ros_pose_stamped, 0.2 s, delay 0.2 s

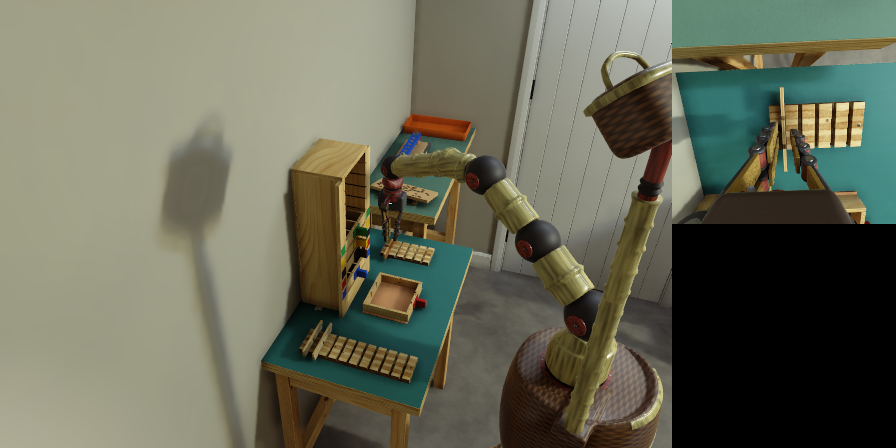R 779 -221 70, -1 0 -100, -96 -28 1, 19. Base. Camera -131 1192 1268, 53 -64 -56, -78 -62 -3
pose: {position: {x: 0.7789, y: -0.2211, z: 0.0697}, orientation: {x: 0.801, y: -0.599, z: -0.004, w: 0.001}}
gripper: {position: 0.0185}
base: {forward: 0.0000, left: 0.0000, turn_left: 0.000}

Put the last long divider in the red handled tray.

pose: {position: {x: 0.7787, y: -0.2185, z: 0.0688}, orientation: {x: 0.801, y: -0.598, z: -0.004, w: 0.001}}
base: {forward: -0.0001, left: 0.0001, turn_left: 0.000}
